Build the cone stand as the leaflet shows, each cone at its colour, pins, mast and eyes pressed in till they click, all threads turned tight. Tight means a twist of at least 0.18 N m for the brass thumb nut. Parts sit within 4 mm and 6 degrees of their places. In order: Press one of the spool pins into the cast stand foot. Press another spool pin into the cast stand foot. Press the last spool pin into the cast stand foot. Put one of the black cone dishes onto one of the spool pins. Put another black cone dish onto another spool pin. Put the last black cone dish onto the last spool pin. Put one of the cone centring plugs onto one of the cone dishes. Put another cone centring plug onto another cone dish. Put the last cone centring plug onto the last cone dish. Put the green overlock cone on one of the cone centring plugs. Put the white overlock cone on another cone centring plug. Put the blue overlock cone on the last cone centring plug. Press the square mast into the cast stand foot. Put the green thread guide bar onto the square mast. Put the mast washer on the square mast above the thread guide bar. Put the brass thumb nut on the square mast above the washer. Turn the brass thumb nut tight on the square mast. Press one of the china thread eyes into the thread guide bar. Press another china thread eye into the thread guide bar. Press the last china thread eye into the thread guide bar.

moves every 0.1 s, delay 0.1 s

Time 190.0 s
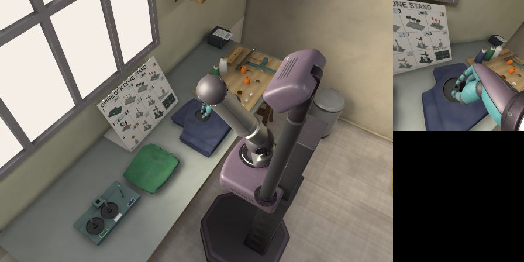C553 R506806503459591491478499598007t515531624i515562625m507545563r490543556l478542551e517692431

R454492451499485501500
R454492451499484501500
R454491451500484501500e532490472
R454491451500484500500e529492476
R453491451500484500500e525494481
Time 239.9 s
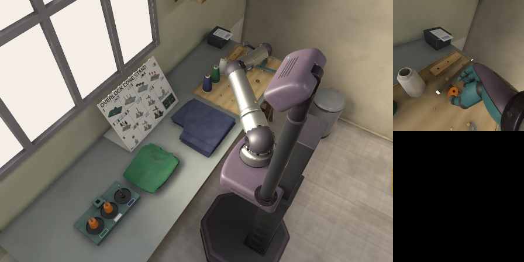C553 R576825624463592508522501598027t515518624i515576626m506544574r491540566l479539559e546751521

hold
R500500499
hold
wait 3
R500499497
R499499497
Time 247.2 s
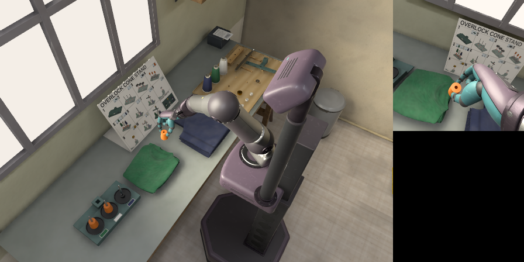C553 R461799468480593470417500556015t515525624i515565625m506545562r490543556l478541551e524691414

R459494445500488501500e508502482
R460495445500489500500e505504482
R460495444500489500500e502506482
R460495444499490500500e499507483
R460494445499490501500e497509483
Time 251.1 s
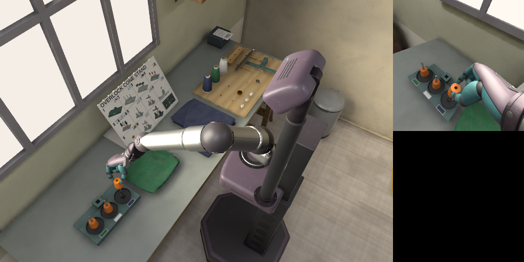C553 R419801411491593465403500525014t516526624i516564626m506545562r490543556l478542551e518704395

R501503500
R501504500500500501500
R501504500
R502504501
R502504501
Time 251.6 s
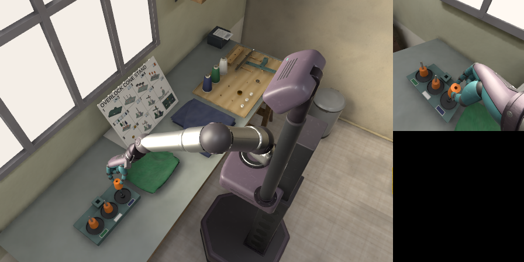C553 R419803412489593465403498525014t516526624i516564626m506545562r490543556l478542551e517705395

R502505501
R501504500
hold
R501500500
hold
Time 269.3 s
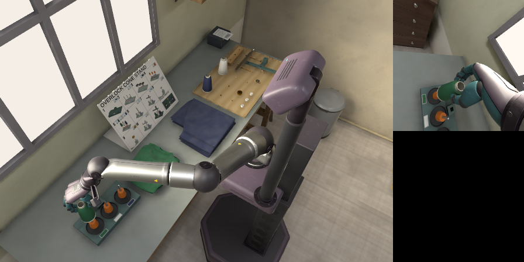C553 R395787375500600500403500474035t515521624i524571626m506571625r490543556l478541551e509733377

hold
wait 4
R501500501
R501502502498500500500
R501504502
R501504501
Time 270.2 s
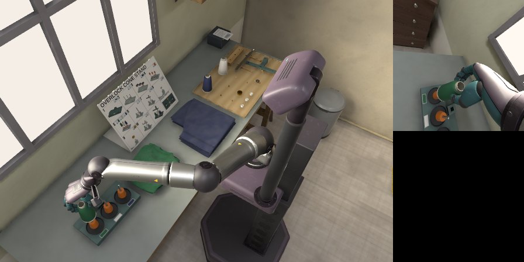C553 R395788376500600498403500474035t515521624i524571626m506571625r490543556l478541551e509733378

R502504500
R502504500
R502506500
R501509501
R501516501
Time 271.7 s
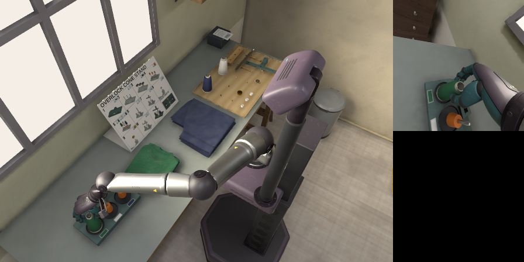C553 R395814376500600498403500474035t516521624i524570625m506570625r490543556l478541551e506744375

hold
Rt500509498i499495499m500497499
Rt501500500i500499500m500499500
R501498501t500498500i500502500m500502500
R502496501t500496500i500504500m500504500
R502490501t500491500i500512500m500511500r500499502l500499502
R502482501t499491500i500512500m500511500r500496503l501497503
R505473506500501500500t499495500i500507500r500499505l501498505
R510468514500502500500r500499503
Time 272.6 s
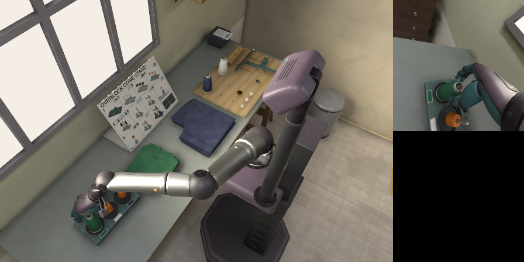C553 R395811376500600498403500474057t516510624i524583626m506582625r490541558l479539553e507741376

R518469527500504500500r500501505l500500503
R525472540500505500500
R531480550500506500500l500500502
R534486556500507500500r500500502e516475500
R536493558500508500500l500500502
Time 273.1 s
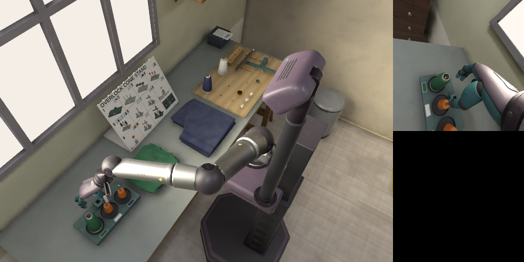C553 R405799393500600498402499482058t515510624i524583626m506584625r490541564l478539558e514729376

R536496558500508500500r500499501
R537498559501508500500r500499501
R537498559501509499500
R537498559501509499500
R536498559500510499500e502486509
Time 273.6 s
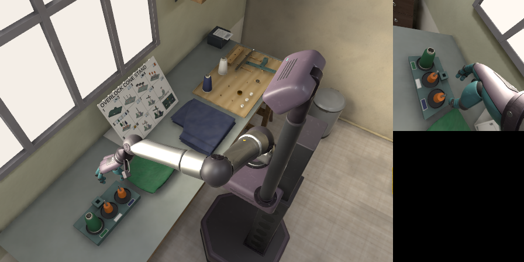C553 R419798415499600498400499493058t515510624i524583626m506584625r490540566l478539559e518720378

R536498559500510500500e501487509
R537499559500511500500e498489510
R537498559500511500500e497488513
R537499560501511500500e494490515
R536498559501511500500e492491516
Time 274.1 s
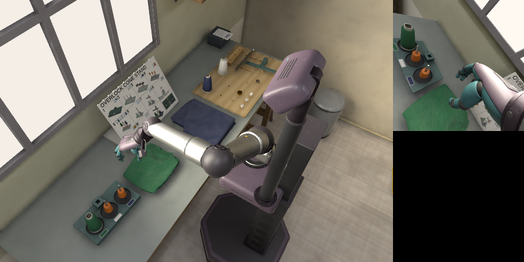C553 R434798441499600498400499509058t515510624i524583626m506584625r490540566l478539559e518714383

R536498559501511500500e490492518
R536498559500512499500e488493520
R537499559500512499500e486494522
R537499559500512499500e484495524
R537498559500512500500e483496526
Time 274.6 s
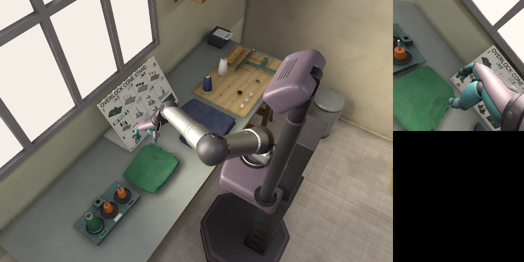C553 R451798469499600499404500527058t515510624i524583626m506584625r490540566l478539559e512711392

R536498559500512500500e482497528
R537498559501513500500e481498531
R536498559501513500500e480499533
R537498559501513500500e480500536
R537499559500513500500e480502540
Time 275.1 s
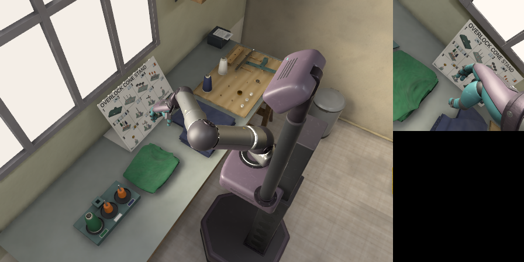C553 R464797492499600499410499543058t515510624i524583626m506584625r490540566l478539559e504710406

R537499559500513500500e481503542
R536498559500512500500e482504544
R537498559501512500500
R536498559501512500500
R537499559500513500500
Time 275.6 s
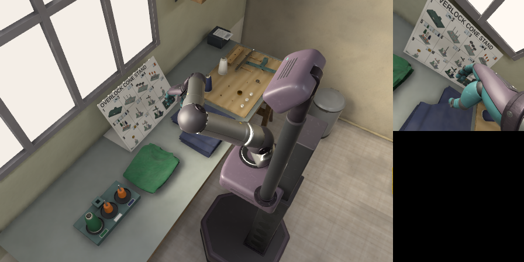C553 R481796520499600500420499561058t515510624i524583626m506584625r490540566l478539559e497711426

R536499559500513500500e489510551
R537499559500512500500e491512551
R537498559501512500500
R537498559501512500500
R537498559501512500500
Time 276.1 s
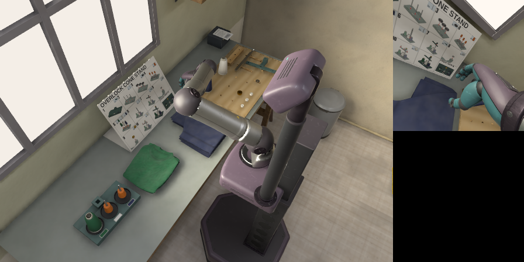C553 R496796545499600500433499574058t515510624i524583626m506584625r490540566l478539559e494715448

R536499558500511500500e503515553
R536498558500511500500e505517553
R536499558500511500500
R536498559501511500500
R536498559501510500500
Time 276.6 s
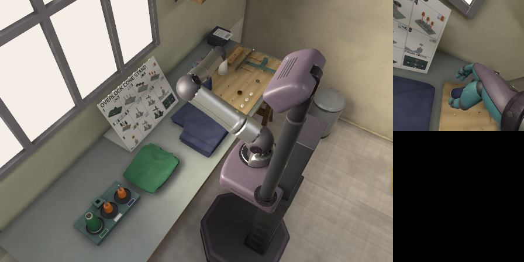C553 R509796568499600499445500583058t515510624i524583626m506584625r490540566l478539559e497722471

R536498558501510500500
R536499558501510500500
R536499558501509500500e525524549
R536499558501509500500
R536500558501508500500
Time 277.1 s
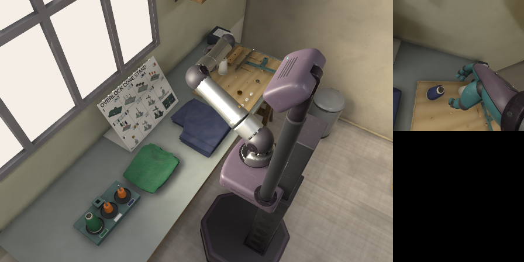C553 R526795596500600500458500591058t515510624i524583626m506584625r490540566l478539559e507731493

R536502557501508500500
R535507555501507500500
R532514551501507500500
R525521541501506500500
R518525530
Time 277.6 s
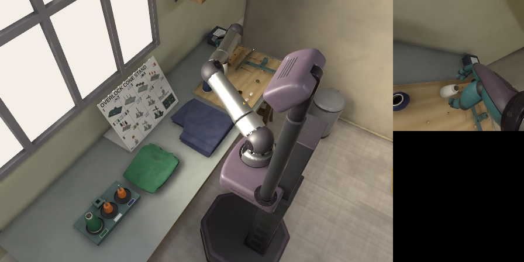C553 R539799618500600500467500595058t515510624i524583626m506584625r490540566l478539559e524742511

R510524517501503500500
R505519508
hold
R500504499
hold
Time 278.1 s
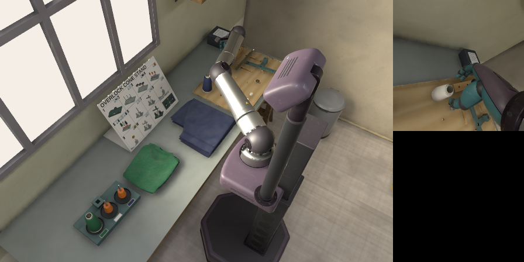C553 R543807624500600500471500596058t515510624i524583626m506584625r490540566l478539559e529748515

hold
hold
hold
R499498497
hold
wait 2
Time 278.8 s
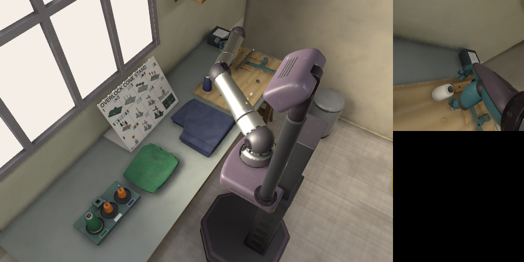C553 R543807624500600500471500596058t515510624i524583626m506584625r490540566l478539559e528748514

R500499499
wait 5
R500506498
R500515498
R500526497
R500531498
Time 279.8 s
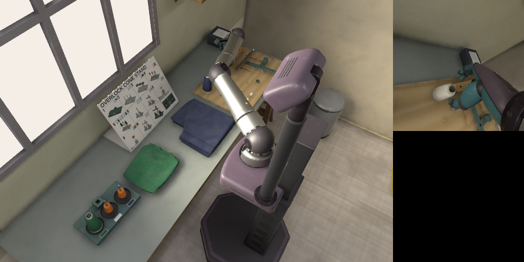C553 R542812624500600500471500596058t515510624i524583626m506584625r490540566l478539559e528750515

R500529498
R500522499
R501512499
hold
hold
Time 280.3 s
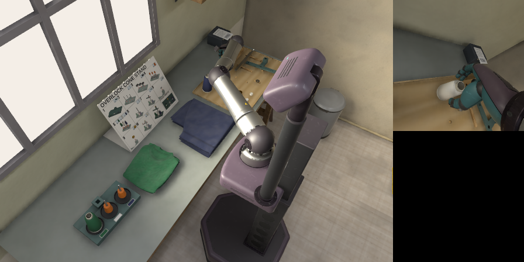C553 R543821624500600500471500596058t515510624i524583626m506584625r490540566l478539559e528754515

hold
R500499498500501500500t500505500i500495500m500495500
hold
Rt500505500i500495500m500495500
Rt500504500i500495500m500495500
Rt500504500i500494500m500495500
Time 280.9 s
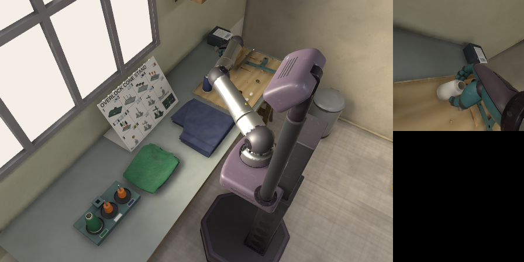C553 R543821624500600500472500596046t516516624i524577626m506577625r490540566l478539559e527754515

Rt499504500i500494500m500495500
Rt499504500i500494500m500495500
Rt500504500i500500499m500495500
Rt500499500i500501500m500498500
Rt501506499i500495499m500498499
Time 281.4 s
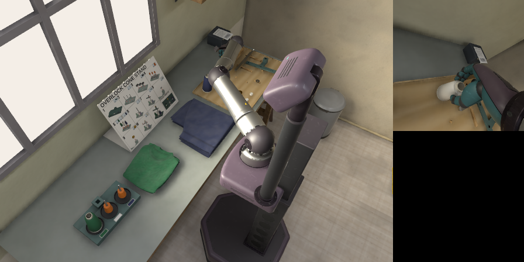C553 R543821624500600500472500596038t515519625i524572625m506572625r490540566l478539559e527754515

Rt501512498i499492499m500496498r500500497l501500497
Rt500508499i499495499m500497499
R500497499t500509498i499495499m500497499r500500497
R500491499t501511498i499494499m500496499r500500497l501501497
R500482498501499500500t501512498m500495499
R499469495501498500500t501513498i499492499m500494499r500500497
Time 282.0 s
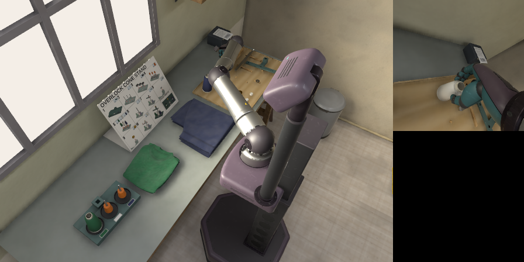C553 R542819624500600500471500596036t515520624i524571625m506572625r490540561l479540555e527753515

R496459490500497500500r500500497l500500498
R490451481500495500500t501515497i499491498m500493498l500500498
R484449471500494500500t501517497i499491498m500492498r500501498l500500498
R477452461500493500500t501518496i499490498m500492497l500501499e469465470
R473458453500493500500r499501498l500501499
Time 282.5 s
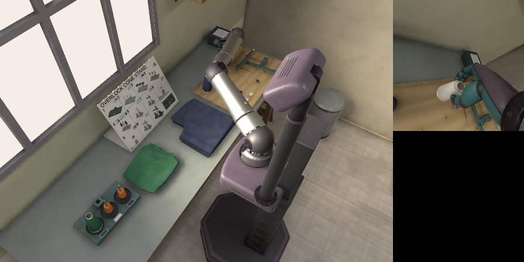C553 R538800615500600501465499594035t515520624i524570626m506571625r491541558l479540552e520740508

R470466447499492500500r499501499
R468472444499492500500l500501499
R467478442499491500500
R466482440499491500500r500501499
R466486439499490500500
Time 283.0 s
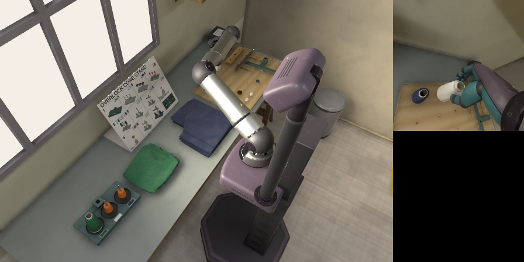C553 R525789595500600501455499589035t515520624i524570626m506571625r490542557l478542551e506725488

R466489439499490500500e477478448
R466491440500489500500
R465493440500489500500
R465494440500489500500
R465495439499489499500
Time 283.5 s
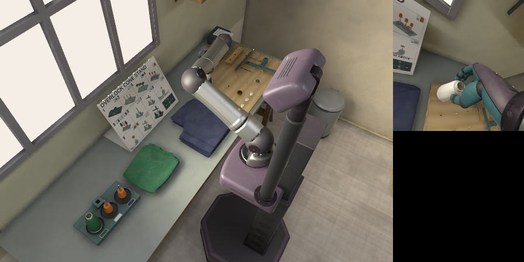C553 R509785567499600501441499580035t515520624i524570626m506571625r490542556l478542551e498716465

R466496439499488499500e494486445
R466496439499488500500e496487445
R466496440499488500500e500489446
R466495440499488500500e503489446
R466496440499487500500
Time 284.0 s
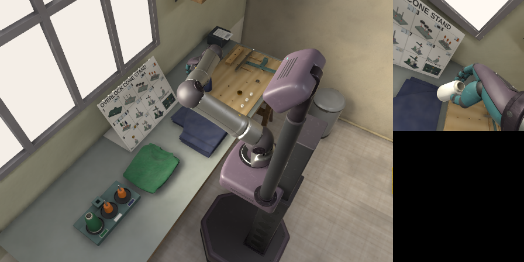C553 R495783543500600501429499570035t515520624i524570626m506571625r490542556l478542551e497710441

R466496440500487500500
R466496441500487500500
R467496441500488500500
R467496441499488500500
R466496440499487500500e516500452
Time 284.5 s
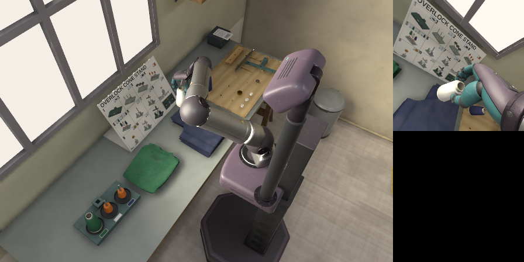C553 R480782517500600501417499556035t515520624i524570626m506571625r490542556l478542551e503706418

R466495441499487500500e517503454
R466495441499487500500e518504456
R467495441499488500500
R467496441499487500500
R467496441500488500500
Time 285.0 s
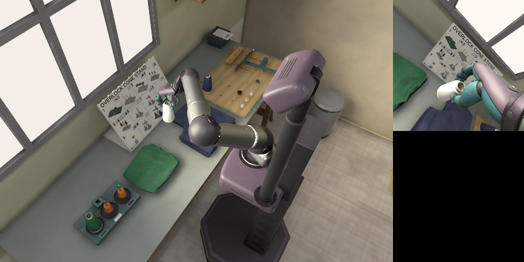C553 R463780489500600500407500537035t515520624i524570626m506571625r490542556l478542551e511708399

R466496441500488501500
R466495441500488501500
R466495441499488501500
R467495441499488500500
R467495441500489500500
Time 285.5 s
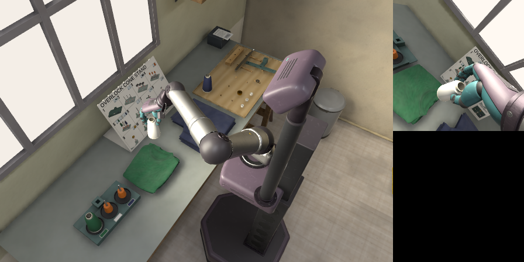C553 R450778466500600500402500522035t515520624i524570626m506571625r490542556l478542551e519711386

R467496440500489500500
R467496440500489500500e509513480
R466496441499489500500
R466495441499490500500
R466495441499490501500
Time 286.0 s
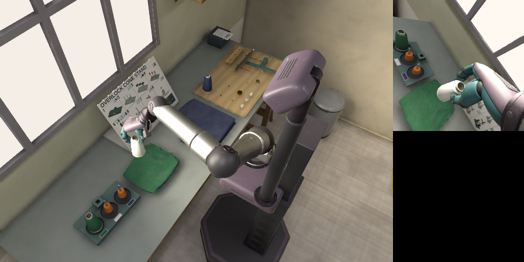C553 R433777437501600500400501504035t515520624i524570626m506571625r490542556l478542551e523715378

R467495441500491501500
R467495441500491501500
R467496440500492500500
R467499441499492500500
R467503442499493500500
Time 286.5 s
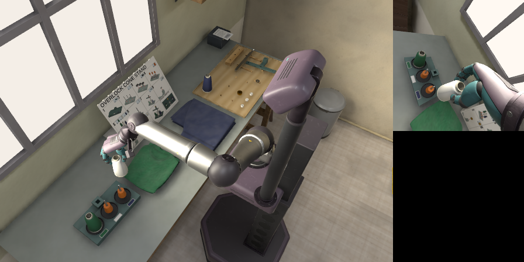C553 R420775414500600501400501492035t515520624i524570626m506571625r490542556l478542551e522721374

R470510448500493501500
R474517454500494501500
R482522468500496501500
R489523480499497501500
R495518491
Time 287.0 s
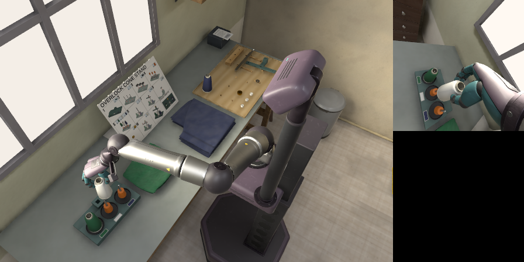C553 R408782394501600501401501483035t515520624i524570626m506571625r490542556l478542551e517729373

R499513496
R501506499
hold
hold
hold
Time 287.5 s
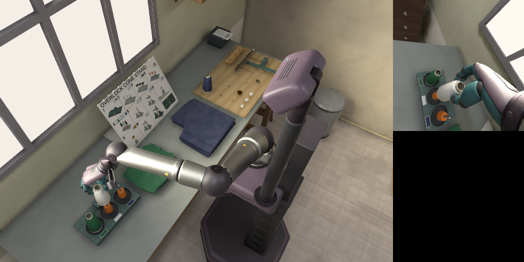C553 R407787392500600500402500482035t515520624i524570626m506571625r490542556l478542551e517730372

hold
hold
R503499502
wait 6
R501500501499499500500
R501502501498500500500
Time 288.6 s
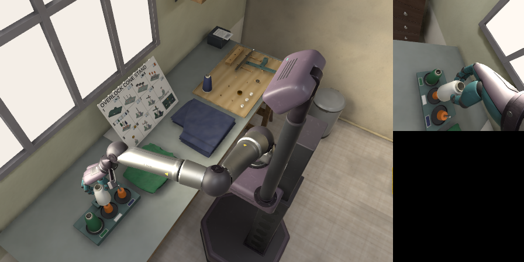C553 R407787393500600500402500482035t515520624i524570626m506571625r490542556l478542551e517730372

R501504501498500500500
R501504500
R501504500499500500500
R501504500e498507498
R502506501e498507498
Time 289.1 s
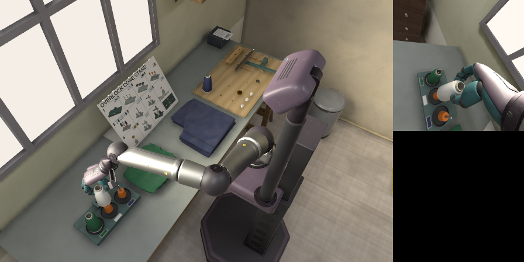C553 R407789393500600498402500482035t515520624i524570626m506571625r490542556l478542551e516730373

R502510501
R502518500
R501526500
R501535500
R501540501
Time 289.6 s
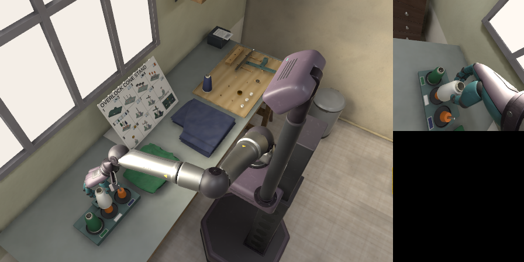C553 R407796393500600497402500482035t515520624i524570626m506571625r490542556l478542551e515734372

R502541501
R502537501
R502529501
R502520501
R501511501
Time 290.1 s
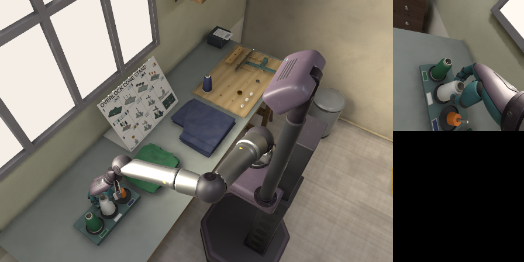C553 R407812393500600497402500482035t515520624i524570626m506571625r490542556l478542551e513740371

hold
R501500500
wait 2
Rt501509499i499495499m500497499
R502498500t501500500i500499500m500499500
Rt500498500i500502500m500502500
R501496500t500496500i500504500m500504500
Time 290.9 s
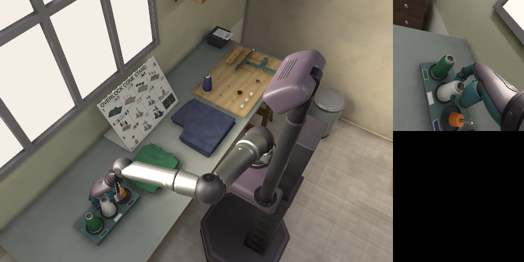C553 R407814393500600497402500482037t515519625i524571626m506571625r490542556l478542551e513741371

R501490501t500491500i500513500m500511500r500499502l500499501
R502482502t500490500m500511500r500497503l501497503
R506473508500502500500t500495500m500507500r500499506l500498505e505491499
R510467515500503500500i500502499r500499504l500499503
R518468529500505500500r500500503l500500502
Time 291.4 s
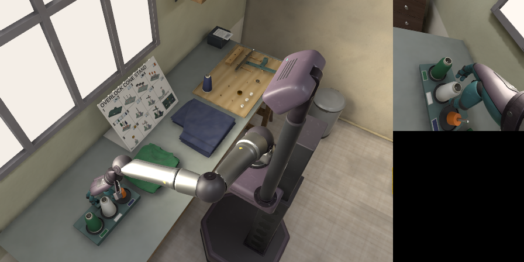C553 R408807395500600498401500484059t515510625i524584626m506583625r490540561l478539555e515737371

R525472541500506500500i500499500r500500502l500501503
R531481552500507500500r500500502
R534487557500508500500r500500502l501500502e506482505
R536493560501509499500r500500502l501500501e503485506
R536496561501509499500r500500502e501488507
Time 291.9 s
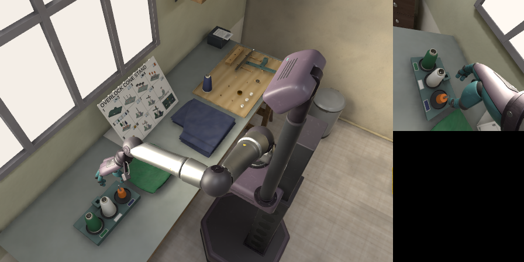C553 R419799413499600497400499493058t515510625i524583626m506583625r490540564l478540558e518728373

R536497561501510499500l500500501e498488509
R536498561500510500500e495489511
R536498561500511500500l500499501e493490512
R537498561500512500500e491491514
R536498561501512500500e489492515
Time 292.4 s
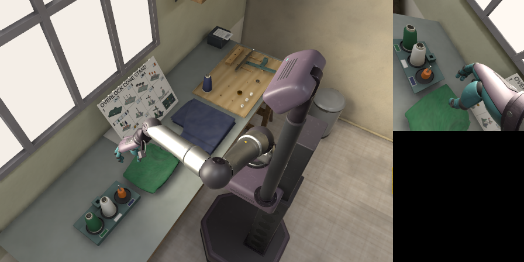C553 R435798442499600498400500510058t515510625i524583626m506583625r490540566l478539560e516723378

R536498561501512500500e486493517
R536498561501513499500e484494520
R537498561500513499500e482495522
R537498561500513499500e480496525
R536498561500513500500
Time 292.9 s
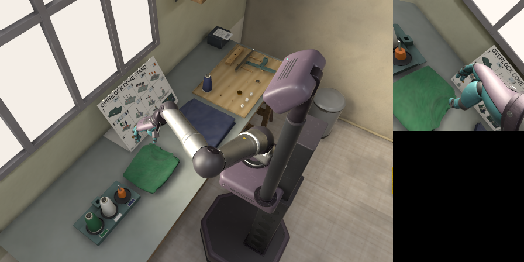C553 R449797466500600498404500527058t515510625i524583626m506583625r490540566l478539560e509720387

R536498560501514500500
R536499560501514500500e478497533
R537498560501514500500e478499536
R536498561500513500500e476500540
R537498561500513500500e478501544
